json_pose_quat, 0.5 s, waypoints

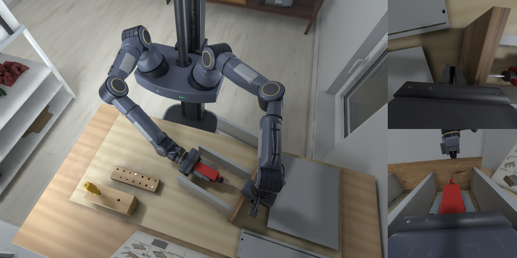R 537 314 79, 22 97 -13, 98 -22 1, 42. L 596 501 91, 6 -1 -100, -25 -97 -1, 11. Base. Camera 854 363 988, -48 -17 -86, -31 95 -2
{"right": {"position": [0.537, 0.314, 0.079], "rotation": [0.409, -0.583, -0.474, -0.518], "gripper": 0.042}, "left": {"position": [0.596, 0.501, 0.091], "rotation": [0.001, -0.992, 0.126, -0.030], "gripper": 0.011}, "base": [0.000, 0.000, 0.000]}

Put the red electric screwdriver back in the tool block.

{"right": {"position": [0.537, 0.312, 0.080], "rotation": [0.407, -0.580, -0.479, -0.517], "gripper": 0.032}, "left": {"position": [0.598, 0.500, 0.093], "rotation": [-0.008, -0.991, 0.128, -0.030], "gripper": 0.000}}
